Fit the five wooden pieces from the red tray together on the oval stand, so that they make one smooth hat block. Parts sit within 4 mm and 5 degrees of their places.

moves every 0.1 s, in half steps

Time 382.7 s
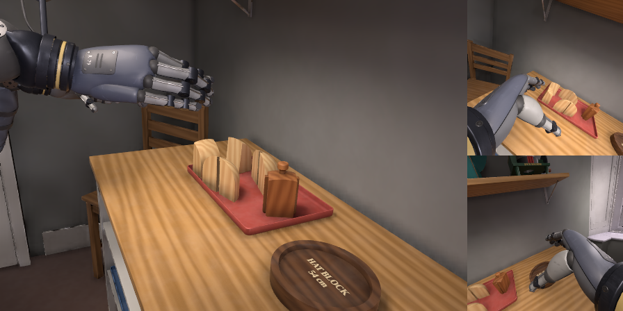C521 R479528389552555565586467461096t515488623i521606624m504606625r487607622l472604602e415554301 L420558498586548481471515405096t515512623i521394624m504394625r487393622l472396602e325605495

hold
B500500506
B500500519
R500500503 L498500501 B500500538
L498500504 B500500553
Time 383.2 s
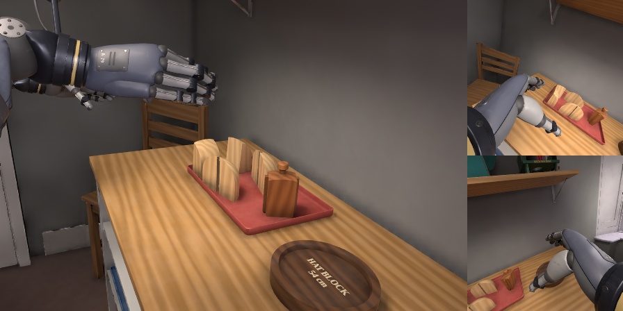C521 R480529401546555569588467467096t515488623i521606624m504606625r487607622l472604602e420554306 L412558504587548488478515404096t515512623i521394624m504394625r487393622l472396602e320605495

R499498506 B500500562
L498500504 B500500563
B500500557
B500500544
L500500497 B500500526
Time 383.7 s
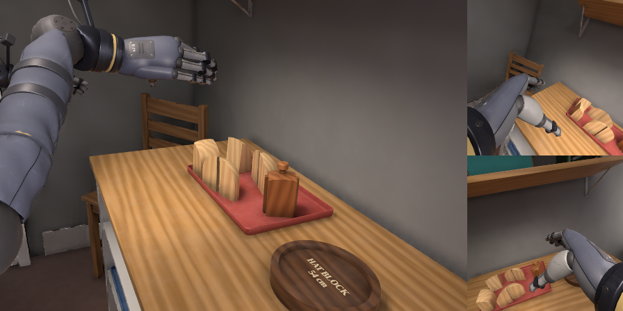C521 R477528433532555577593467485096t515488623i521606624m504606625r487607622l472604602e439553330 L389558522587548505498515401096t515512623i521394624m504394625r487393622l472396602e300605493

R500500497 L502500496 B502500508
R501500494 B511500493
B525500483
B539499475
R509506509 L510506508 B550499469
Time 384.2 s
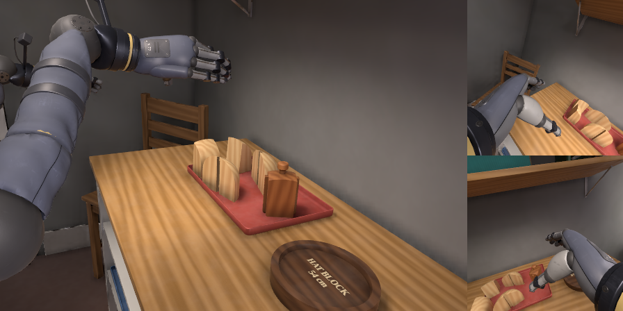C521 R486528434536555575592467481096t515488623i521606624m504606625r487607622l472604602e443554334 L403558527588548501493515401096t515512623i521394624m504394625r487393622l472396602e309605500

B557498465
B560498464
B559498465
B554498469
B545499473
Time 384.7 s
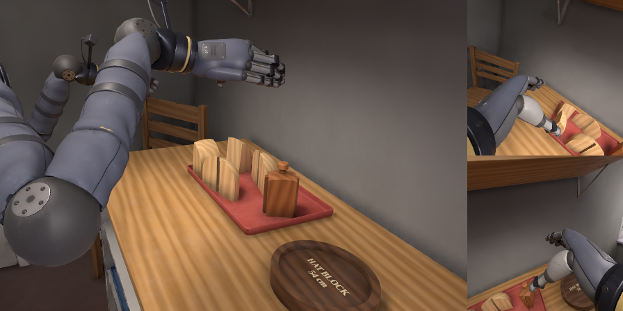C521 R510529435545556570589467469096t515488623i521606624m504606625r487607622l472604602e454554341 L440559537587549490481514403096t515512623i521394624m504394625r487393622l472396602e344605523

B533499481
B519500489
L490496497
L492496499
R494496499
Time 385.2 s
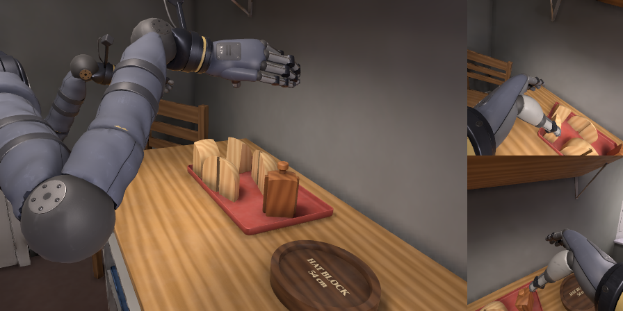C521 R515528435547555569588467467096t515488623i521606624m504606625r487607622l472604602e458554343 L448558539587548488478515404096t515512623i521394624m504394625r487393622l472396602e354605529

hold
hold
hold
hold
hold
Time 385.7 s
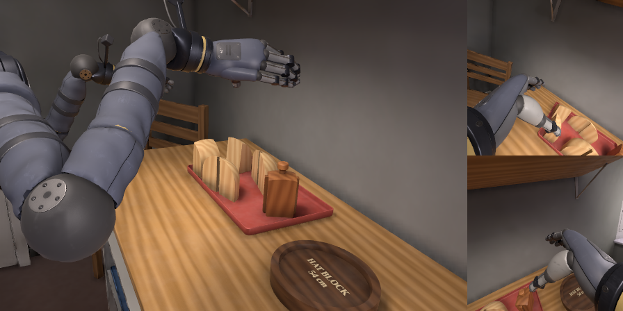C521 R515528435547555569588467467096t515488623i521606624m504606625r487607622l472604602e458554343 L448558539587548488478515404096t515512623i521394624m504394625r487393622l472396602e354605529

hold
hold
hold
R506504498501500502500
R519514496501500504500e501518509
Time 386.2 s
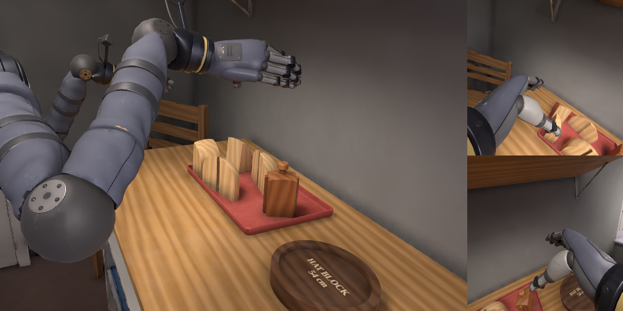C521 R516529435546556569589468467096t515488623i521606624m504606625r487607622l472604602e458554343 L448558539587548488478515404096t515512623i521394624m504394625r487393622l472396602e354605529

R535528495501500509500e504534519
R549540497502500513500e507544524
R558554506501498516500e512554538
R561568521501494519500e517562552
R563582541500488522500e521564566
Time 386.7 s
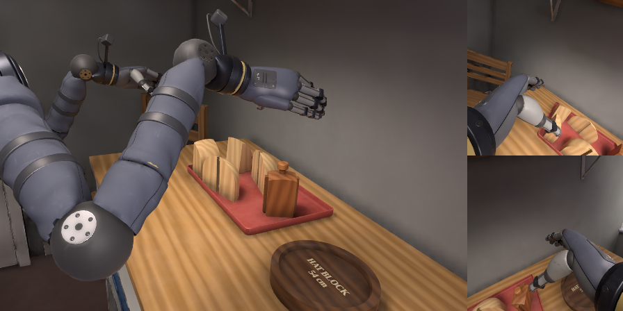C521 R530543438535561571593481470096t515488623i521606624m504606625r487607622l472604602e460567351 L448558539587548488478515404096t515512623i521394624m504394625r487393622l472396602e354605529

R558592569499482520500e526566582
R548596600497476519500e529562601
R534594635494470516500e534550618
R514584666491462511500e536536628
R493572688486456505500e535520637
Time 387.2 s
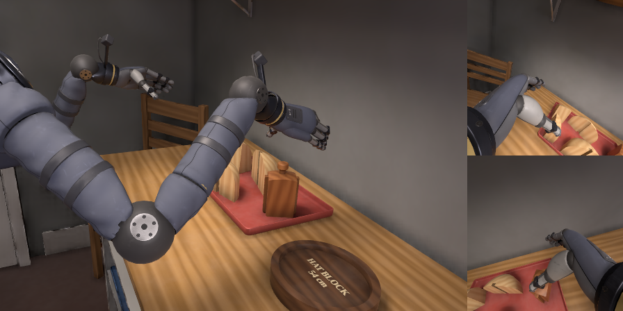C521 R538566467508568573600495494096t515488623i521606624m504606625r487607622l472604602e469581379 L448558539587548488478515403096t515512623i521394624m504394625r487393622l472396602e354605529

R470552702484452499500
R451534705483450493500
R436518698482452485500
R429504681481454479500e512460626
R426494659481458477500e507452612
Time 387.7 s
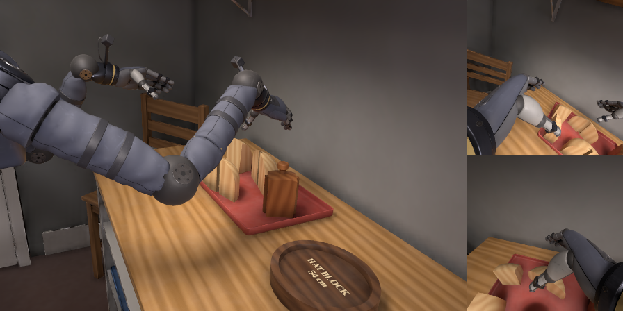C521 R522575523483581556589489543096t515488623i521606624m504606625r487607622l472604602e475576417 L448558539587548488478515403096t515512623i521394624m504394625r487393622l472396602e354605529

R429488633483464475500e502450597
R438488607484470477500e496454578
R451486580488476479500e495462562
R463490555491482484500e494472543
R477492533495488489500
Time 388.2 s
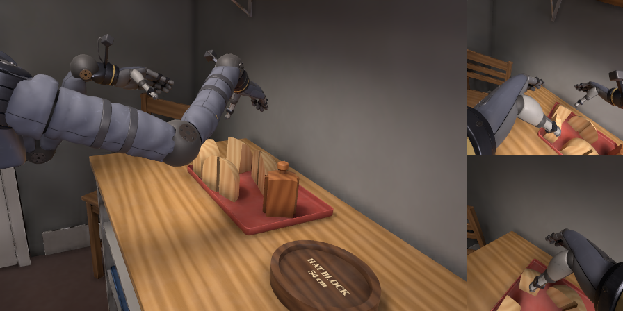C521 R508573545487590542575481564096t515488623i521606624m504606625r487607622l472604602e474564437 L448558539587548488478515403096t515512623i521394624m504394625r487393622l472396602e354605529

hold
R498500501
hold
R500500500
Rt500501501i500499501m500498500r500498500l500499501
R500514500t500505501i500495501m500495500r500495500l500497502
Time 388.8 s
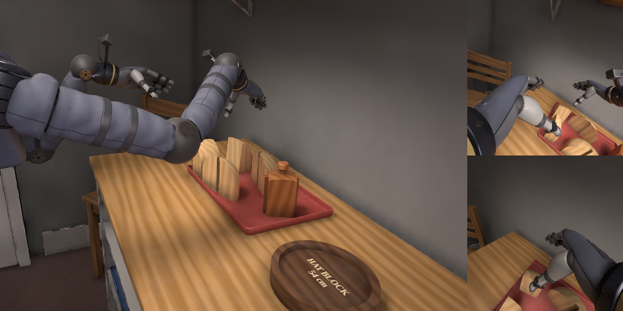C521 R507572546488590542573480566096t515488623i521605624m504606625r487606622l472604602e473563438 L448558539587548488478515403096t515512623i521394624m504394625r487393622l472396602e354605529

R502534499i500494501m500495500r500495500
R502556499t500508501i500493501m500495500r500495500l500497501
R502568499500502500500t500507500i500495500m500495500r500495500l500497502
R502574499t500506500i500495500m500495500r500495500l500499501
R500576500t500505500i500496500m500495500r500495500l500501500
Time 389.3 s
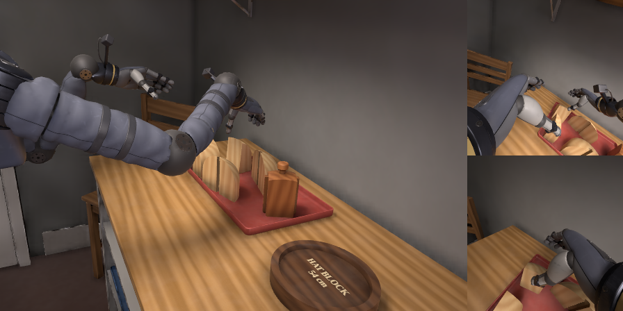C521 R508587546488590542573480565082t515499624i521595625m504598625r488597622l472600605e471570436 L448558539587548488478515403096t515512623i521394624m504394625r487393622l472396602e354605529

R500576500t500506500i500495500m500495500r500495500l500498501
R500576500t500506500i500496500m500495500r500495500l500496502
R502568499t500506500i500496500m500495500r500495500
R502556499t500505500i500496500m500495500r500495500l501497501
R500534500t500505500i500496500m500495500r500495500l501496502
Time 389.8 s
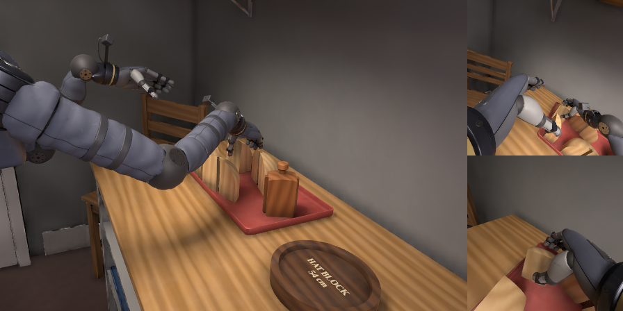C521 R508606546488590542573480565067t515507624i521588626m504590625r488590622l472596607e467577436 L448558539587548488478515403096t515512623i521394624m504394625r487393622l472396602e354605529

R498512501t500505500i500496500m500495500r500495500l500497501
Rt500504500i500495500m500495500r500495500l500494502
Rt500504500m500495500r500495500l500491501
Rt500504500i500495500m500495500r500495500l500492501
Rt500504500i500495500m500495500r500495500l500494500
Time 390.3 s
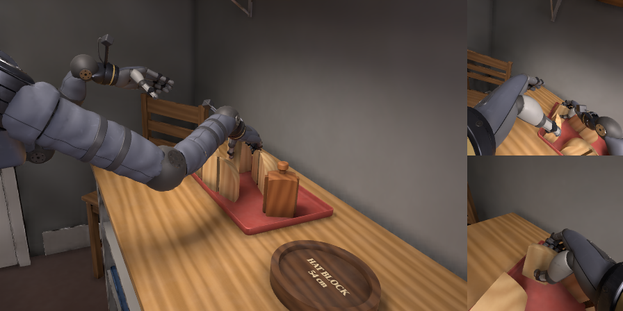C521 R508607546488590542573480565054t515513624i521582625m504583625r488582622l473586609e466578436 L448558539587548488478515404096t515512623i521394624m504394625r487393622l472396602e354605529

Rt500503500i500495500m500495500r500495500l500495500
Rt500503500i500495500m500495500r500495500l500495500
Rt500499500i501500500m500495500r500495500l500495500
Rt500509499i500496499m500498499r500496500l500495500
Rt501524495i500489498m500496498
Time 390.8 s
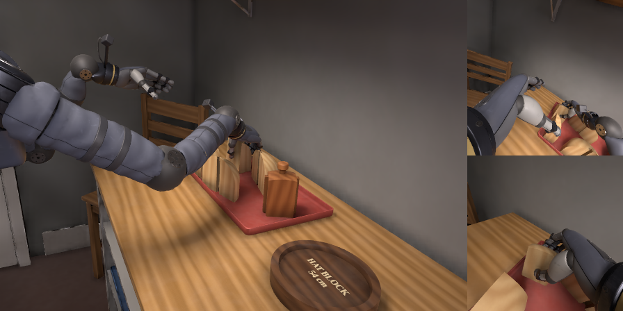C521 R508607546488590542573480565048t515514624i521578626m504577626r488575622l472578609e466578436 L448558539587548488478515404096t515512623i521394624m504394625r487393622l472396602e354605529

Rt503537490i499482497m500493498
Rt503536489i499481496m500491498r500494499
Rt503536489i499479495m500488497l500498500
Rt502535489i499477495
Rl500498500
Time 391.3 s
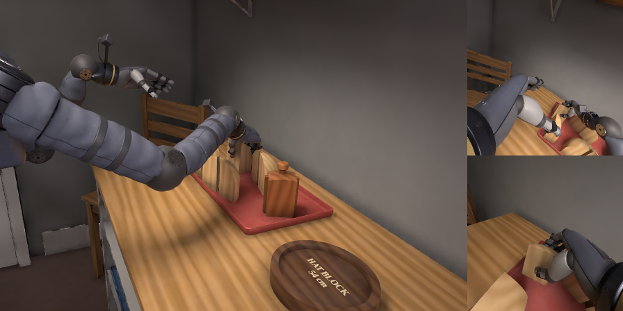C521 R508607546488590542573480565044t516518624i521577625m504577625r487574622l472574609e466578436 L448558539587548488478515403096t515512623i521394624m504394625r487393622l472396602e354605529

Ri500478495r501494499
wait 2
R499488498
R499470498
R502442499t501536488e518476497
R502416496
